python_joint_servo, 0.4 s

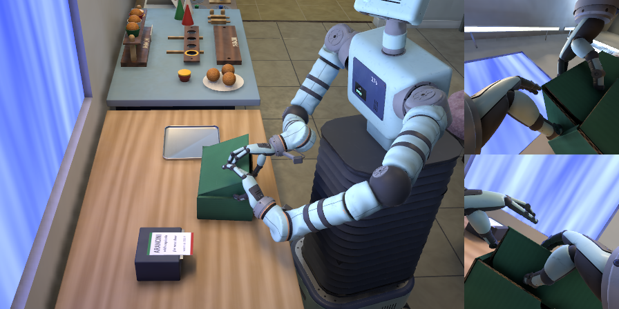R joints 45 -1 -48 97 -8 -98 107, 537 79 118, 60 17 -78, 79 -27 55, 55, tips 13 6 104, 18 72 106, 4 74 105. L joints 77 60 -102 82 45 68 -1, 585 137 133, 46 -79 -41, -16 38 -91, 80, tips 15 3 103, 18 -89 104, 4 -90 105. Torso joints 206. Base. Camera 922 1094 989, -26 -76 -60, -95 30 4
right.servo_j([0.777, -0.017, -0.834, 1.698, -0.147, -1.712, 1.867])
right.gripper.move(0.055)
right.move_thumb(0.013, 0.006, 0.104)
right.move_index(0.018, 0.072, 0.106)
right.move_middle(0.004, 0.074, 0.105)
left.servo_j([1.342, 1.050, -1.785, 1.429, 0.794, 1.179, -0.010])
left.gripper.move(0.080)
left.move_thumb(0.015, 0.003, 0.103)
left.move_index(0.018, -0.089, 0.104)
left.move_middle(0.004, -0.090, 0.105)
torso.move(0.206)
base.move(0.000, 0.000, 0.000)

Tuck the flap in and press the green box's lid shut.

right.servo_j([0.779, -0.015, -0.834, 1.694, -0.145, -1.708, 1.867])
right.gripper.move(0.054)
right.move_thumb(0.014, 0.006, 0.104)
right.move_index(0.018, 0.073, 0.105)
right.move_middle(0.003, 0.072, 0.105)
left.servo_j([1.341, 1.047, -1.784, 1.427, 0.795, 1.181, -0.010])
left.gripper.move(0.081)
left.move_thumb(0.017, 0.006, 0.103)
left.move_index(0.018, -0.090, 0.104)
